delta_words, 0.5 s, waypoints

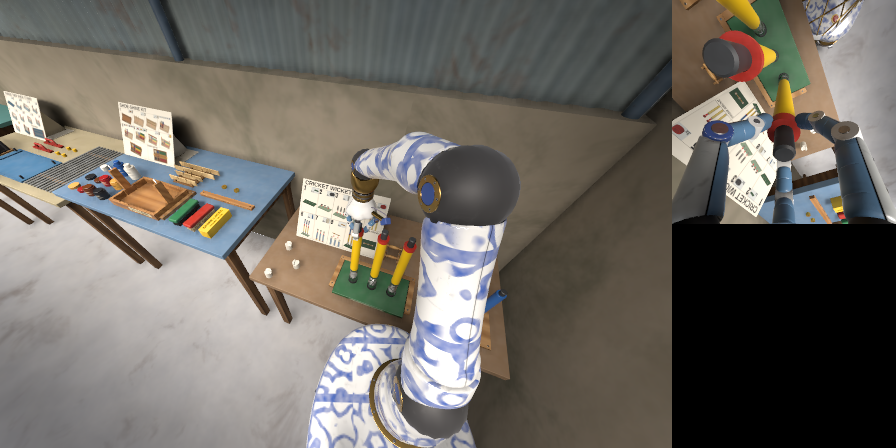R 74 564 472, 0 100 0, -98 0 -22, 30, tips 0 -23 146, 20 11 146, -21 12 146. Base. Camera 918, 0 75 66, 100 0 0

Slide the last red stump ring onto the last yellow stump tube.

R open 11t500492500i507504501m493504501 B500500500
